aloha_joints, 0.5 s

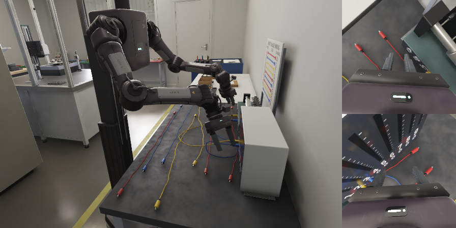R joints 35 28 -54 80 -42 -76 126, 576 -204 86, 42 -38 -83, -65 -76 2, 75. L joints 26 32 -27 74 -43 -69 106, 590 344 85, 30 33 -89, 71 -71 -2, 30. Torso joints 910. Base. Camera 574 -964 551, -28 88 -39, 96 28 -5
[0.454, 0.562, -0.471, 1.293, -0.755, -1.202, 1.859, 0.27, 0.611, 0.486, -0.936, 1.389, -0.739, -1.328, 2.203, 0.68, 0.910, 0.000, 0.000, 0.000]

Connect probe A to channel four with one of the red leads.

[0.493, 0.531, -0.402, 1.142, -0.630, -1.301, 1.944, 0.27, 0.540, 0.479, -0.779, 1.331, -0.683, -1.464, 2.282, 0.68, 0.910, 0.000, 0.000, 0.000]
